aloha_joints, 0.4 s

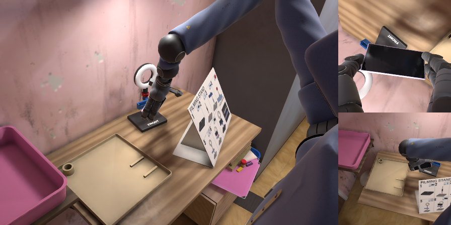R joints 133 33 -134 124 -69 -6 62, 737 -275 208, 40 -26 -88, -27 88 -39, 136, tips 0 -81 177, 15 73 180, -15 82 177. Torso joints 618. Base. Camera 120 462 851, 48 -66 -58, -77 -63 8
[2.328, 0.569, -2.341, 2.172, -1.201, -0.110, 1.076, 0.90, 0.000, -0.081, 0.177, 0.015, 0.073, 0.180, -0.015, 0.082, 0.177, 0.618, 0.000, 0.000, 0.000]

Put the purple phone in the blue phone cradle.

[2.336, 0.807, -2.348, 2.139, -1.078, -0.257, 1.274, 0.79, 0.000, -0.071, 0.179, 0.015, 0.069, 0.180, -0.015, 0.070, 0.179, 0.618, 0.000, 0.000, 0.001]
